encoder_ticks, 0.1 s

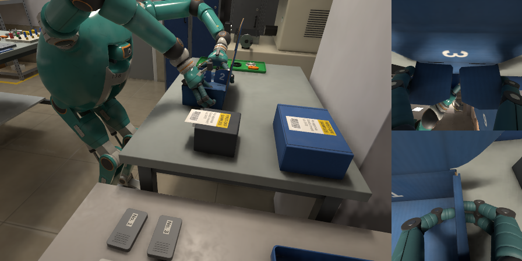R joints 138 58 -122 112 -126 47 8, 619 -131 869, 65 6 -76, 10 -99 1, 5, tips 0 -9 128, 12 13 130, -12 13 131. L joints 110 73 -97 98 -19 35 6, 550 72 882, 7 -84 -53, 100 8 1, 126, tips 0 85 139, 12 -82 142, -12 -86 139. Torso joints 381. Base. Camera 822 -882 1246, -28 79 -54, 93 35 3
3622,2713,656,3326,609,2585,2138,5,0,-9,128,12,13,130,-12,13,131,3301,2874,947,3157,1836,2443,2121,126,0,85,139,12,-82,142,-12,-86,139,381,0,0,2048

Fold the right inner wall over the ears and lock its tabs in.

3610,2712,645,3333,553,2577,2178,0,0,0,122,12,2,125,-12,2,125,3301,2871,948,3153,1837,2445,2120,126,0,80,142,12,-76,145,-12,-80,142,381,0,0,2048
